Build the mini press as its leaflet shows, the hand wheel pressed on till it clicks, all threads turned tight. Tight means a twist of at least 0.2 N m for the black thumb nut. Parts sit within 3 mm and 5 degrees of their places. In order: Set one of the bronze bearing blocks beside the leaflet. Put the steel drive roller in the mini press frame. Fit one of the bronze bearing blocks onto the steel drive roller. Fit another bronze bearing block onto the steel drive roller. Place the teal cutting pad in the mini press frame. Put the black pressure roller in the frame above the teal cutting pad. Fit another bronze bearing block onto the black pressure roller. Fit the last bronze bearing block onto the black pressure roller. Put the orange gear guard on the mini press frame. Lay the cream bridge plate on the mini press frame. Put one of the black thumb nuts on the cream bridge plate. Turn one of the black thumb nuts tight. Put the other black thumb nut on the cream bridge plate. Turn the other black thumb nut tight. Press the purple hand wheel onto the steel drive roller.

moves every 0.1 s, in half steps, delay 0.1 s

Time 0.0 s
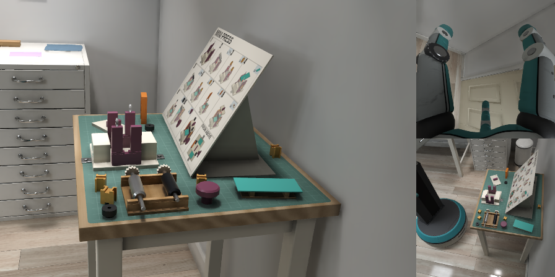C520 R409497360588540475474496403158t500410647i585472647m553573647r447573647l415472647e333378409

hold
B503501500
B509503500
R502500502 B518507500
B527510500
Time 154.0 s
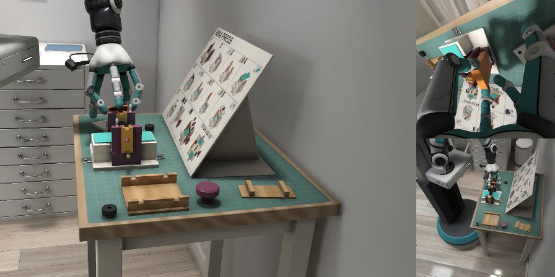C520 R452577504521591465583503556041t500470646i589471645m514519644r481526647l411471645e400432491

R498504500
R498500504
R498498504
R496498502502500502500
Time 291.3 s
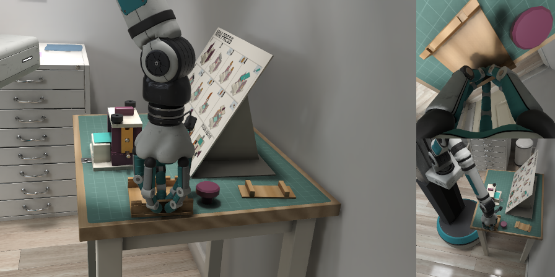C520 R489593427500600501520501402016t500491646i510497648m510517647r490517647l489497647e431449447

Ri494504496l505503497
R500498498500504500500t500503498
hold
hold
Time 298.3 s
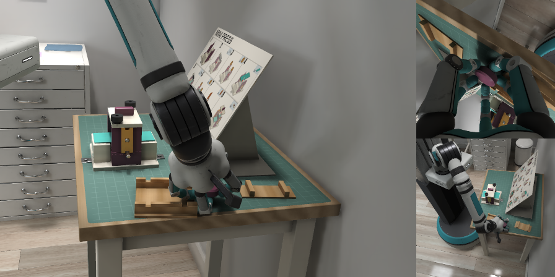C520 R508592439519576562405500530039t500472646i523493644m516522645r483522646l479493643e439466432

hold
hold
R496482500498490492500
R494468502495478484500
R490468504493466476500
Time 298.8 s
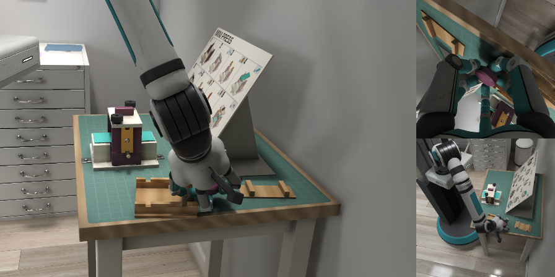C520 R507589439519576562403506522039t500472646i523493644m516522645r483522646l479493643e438463432

R486478506491456470500
R484484505491452466500i493501497m495492497
R482486505491452466500
R480488507493454466500
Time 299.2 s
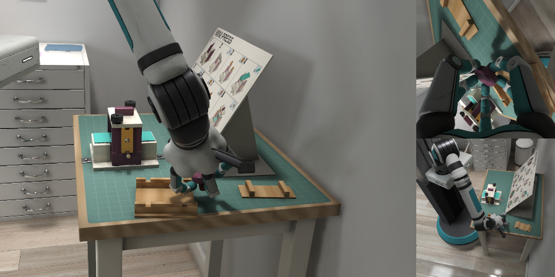C520 R504585441516575564405530488039t500472646i523493644m516522646r483522646l479493643e436461433

R478488507493454466500
R478490507493454466500
R478492507493454466500
R478492507493456466500
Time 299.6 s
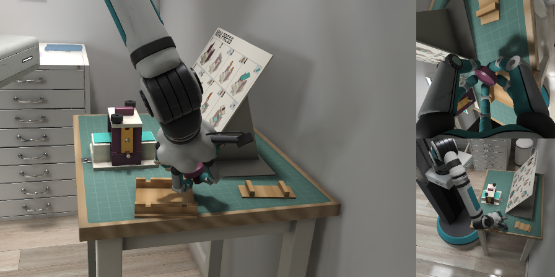C520 R499583442513575565426551456039t500472646i523493644m516522646r483522646l479493643e434458434

R476492509495456466500
R474494509495454466500
R476496509495454464500
R476496509495456464500i493500497m495493496r506493496l506501497
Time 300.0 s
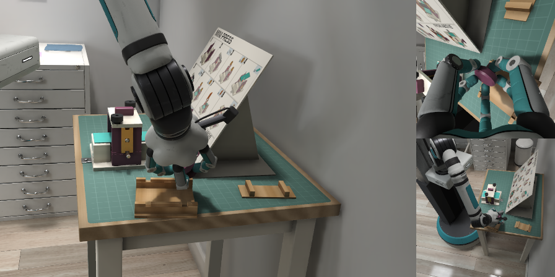C520 R494582444511574567461565434039t500472646i523493644m516522646r483522646l479493643e432456434

R476496507495456466500
R476496507497456466500
R476496509497456466500
R476496509497456464500
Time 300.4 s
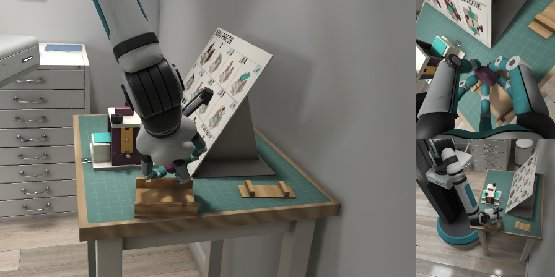C520 R489582445508573568502568427039t500472646i523492644m516522646r483522646l479493643e431455434

R476498507497456464500
R476498507497458464500
R476498507499458464500
R474500509499456464500
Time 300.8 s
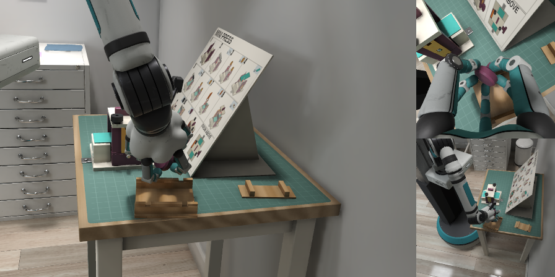C520 R484582447506572569543561433039t500472646i523492644m516522646r483522646l479493643e430454434

R476500509499456464500
R476500509499458464500
R476500507499458464500i492500497r506493497l507500497
R478500507499458464500
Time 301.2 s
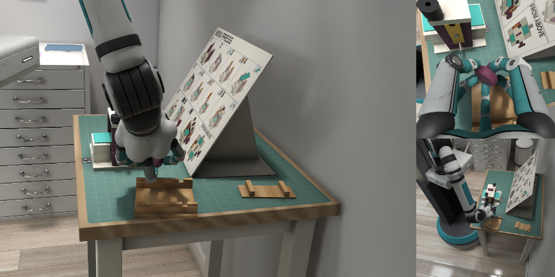C520 R479582449503571570577544453039t500472646i523492644m516522646r483522646l479493643e429453434

R478502507499458464500
R478502507501458462500
R478502507501458462500
R480504507501458464500
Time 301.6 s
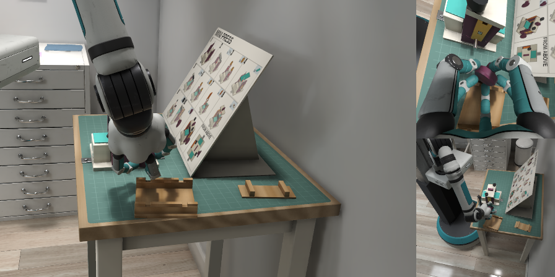C520 R474583450500570571596519481039t500472646i523492644m516522646r483522646l479493643e428452434

R480504507501458464500
R482506507503458462500
R484508505503458462500
R486510504503460462500
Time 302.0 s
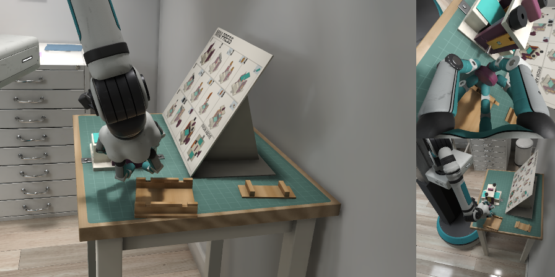C520 R471584452497569573599491513039t500471646i523492644m516522646r483522646l479493643e429453434

R488512504503462464500
R492518510501476476500
R494520514
R496514510t500508497m495494497r506494497l508500496
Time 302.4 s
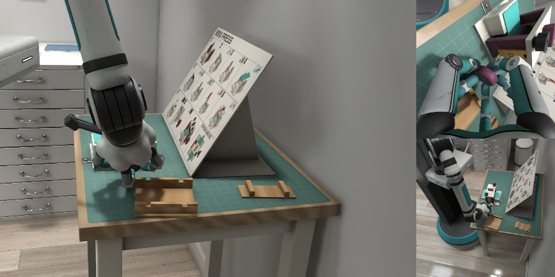C520 R469588454496568573592474530039t500471646i523492644m516522646r483522646l479493643e431455433

hold
hold
hold
R498498504502498500500
R496498508504496502500
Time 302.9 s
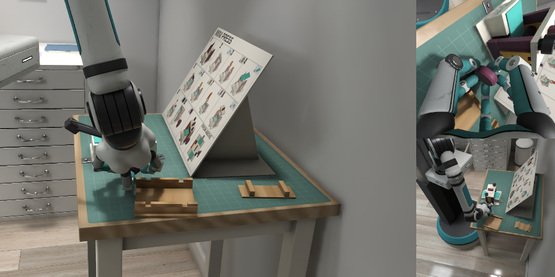C520 R469589454495568573592474530039t500471647i523492644m516522646r483522646l479493643e431456433

R496498510504494502500
R496496508
R496498508
R496498508
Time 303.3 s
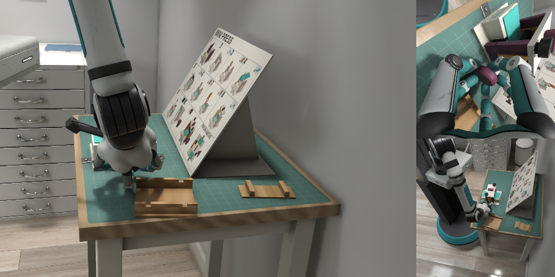C520 R468589456493567574591474532039t500471647i523492644m516522646r483522646l479493643e432457433

R496498508
R496498510
R496498510
R496498508
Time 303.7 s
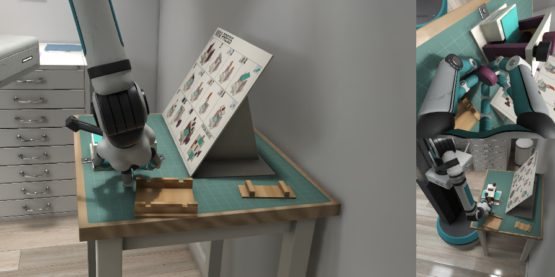C520 R467589458493567574591474532039t500471647i523492644m516522646r483522646l479493643e432456434

R496498508
R496498508
R496498508
R496500508
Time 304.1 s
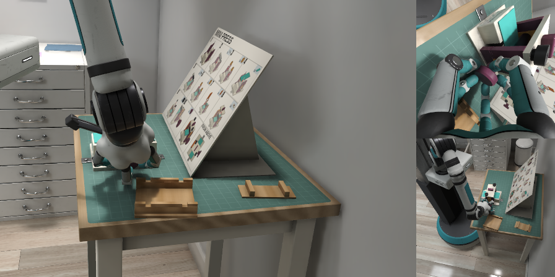C520 R467589460493567574591474532039t500471647i523492644m516522646r483522646l479493643e432455435

R496500508
R496498508t500509496m496495498
R496498508
hold
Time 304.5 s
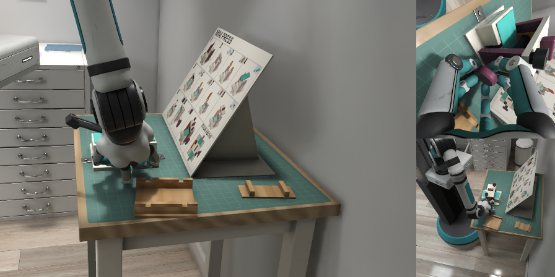C520 R466589461493567574591474532040t500471646i523492644m516522646r483522646l479493643e432455436

hold
R500498498
R500498492
R500500490
hold
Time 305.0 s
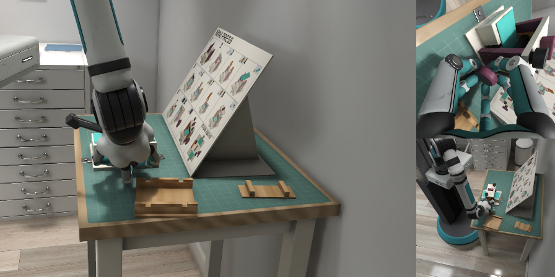C520 R467589460493567574591474532040t500472646i523492644m516522646r483522646l479492643e432456435

hold
R500498500i491499496m496494497l508501496
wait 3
Rt500504498i495500498m498497498r503497498l504501498
Rt500501500i500501500m499500500r500500501l501500500
Rt500499500i501500500m500501500r500501500l499500500
Rm500501500r500501500
Rt500499500i501499500m501501500r499501500l498499500
Rt500499500i502499500r499501500l498499500
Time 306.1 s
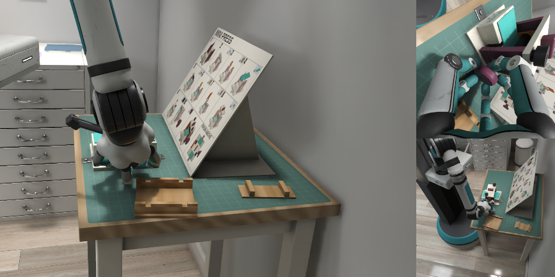C520 R467589460493567574591474532044t500469647i525492645m518524647r482524647l478492643e432456435

Rt500495500i505498500m503504500r497504500l495498501
Rt500496500m502503500
Ri504499501m503504500l495499502
Ri504499502l494499502
Ri504499502m501502500l494499502
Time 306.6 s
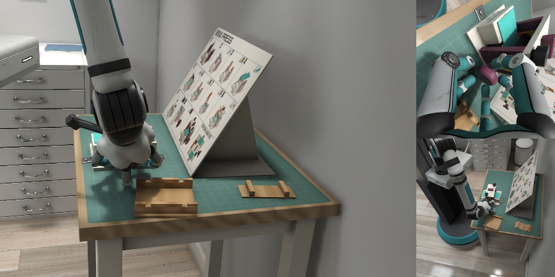C520 R467589460493567574591474532052t500465647i529490645m520527647r480527647l472490645e432456435

hold
Rr500501500l497499501
R498498498
R498494494i501500500
R498490488l499500500
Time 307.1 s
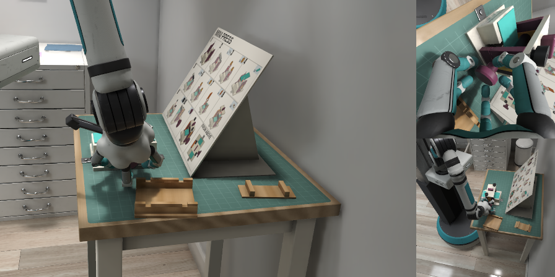C520 R467589459493567574591474532053t500465647i532489647m521528647r480528647l468489646e432455435

R501484484
R501474478
R501460476496500500500
R499446476490500498500
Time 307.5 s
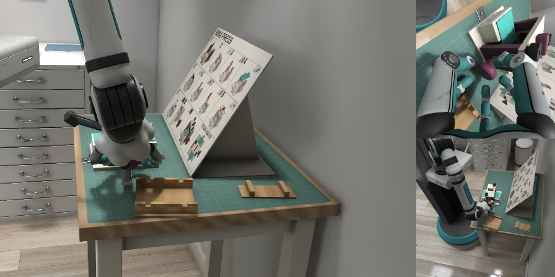C520 R467584455493567574591475532054t500465647i533489647m521528647r480528647l467489646e429452435

R497432482486500498500
R496418488480498499500
R498414492476498499500
R498420494476500499500
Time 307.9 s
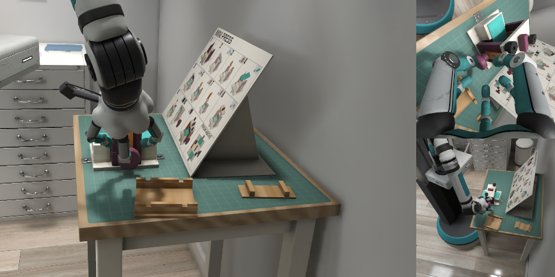C520 R467569451494576565591477536054t500465647i533489647m521528647r480528647l467489646e415439444

R498434496480500499500
R498452498484500499500
R498472500490500500500
R498488500
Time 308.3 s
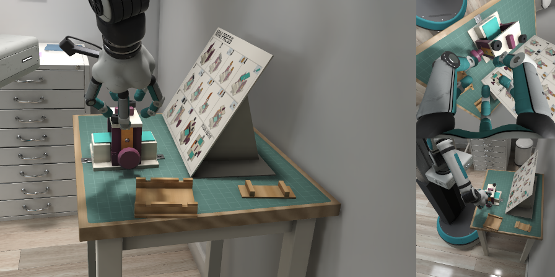C520 R467557450495585553591482538054t500465647i533489647m521528647r480528647l467489646e405433451

hold
hold
hold
hold
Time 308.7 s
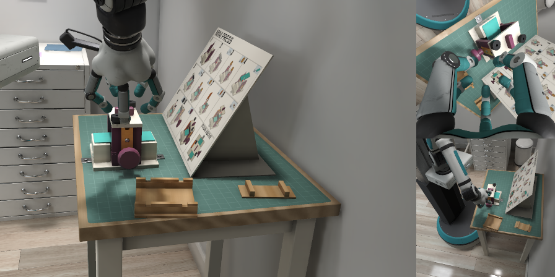C520 R467556450495585553591482538054t500465647i533489647m521528647r480528647l467489646e405433452

hold
hold
hold
hold
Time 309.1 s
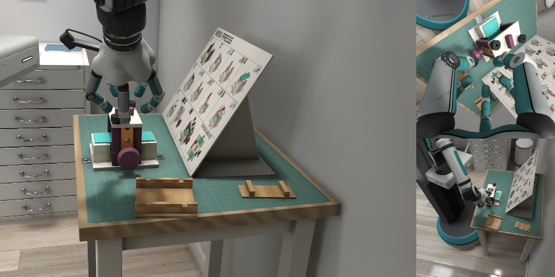C520 R467556450495585553591482538054t500465647i533489647m521528647r480528647l467489646e405433452

hold
hold
hold
hold
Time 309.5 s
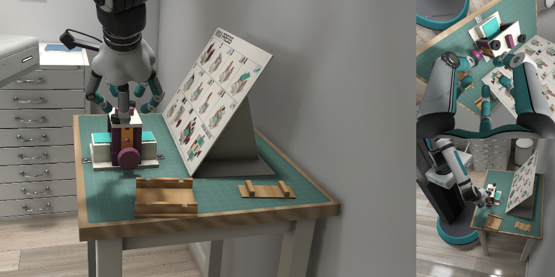C520 R467556450495585553591482538054t500465647i533489647m521528647r480528647l467489646e405433451

done
